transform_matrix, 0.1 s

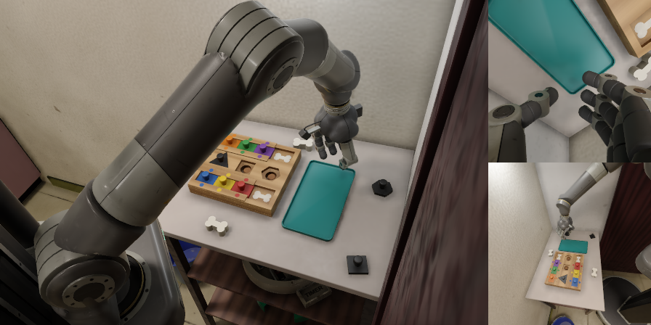R 650 248 120, 9 2 -100, 2 100 3, 33, tips 0 -29 176, 30 27 178, 0 27 178, -30 27 178. Base. Camera 234 -392 914, 16 67 -72, 93 -36 -12
matrix: -0.996 0.018 0.085 0.650 0.020 1.000 0.024 0.248 -0.085 0.025 -0.996 0.120; gripper: 0.033; thumb: 0.000 -0.029 0.176; index: 0.030 0.027 0.178; middle: 0.000 0.027 0.178; ring: -0.030 0.027 0.178
base: 0.000 0.000 0.000

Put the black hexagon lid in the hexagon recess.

matrix: -0.996 0.044 0.079 0.690 0.045 0.999 0.016 0.218 -0.078 0.019 -0.997 0.118; thumb: 0.000 -0.030 0.176; middle: 0.000 0.028 0.179; ring: -0.030 0.026 0.178
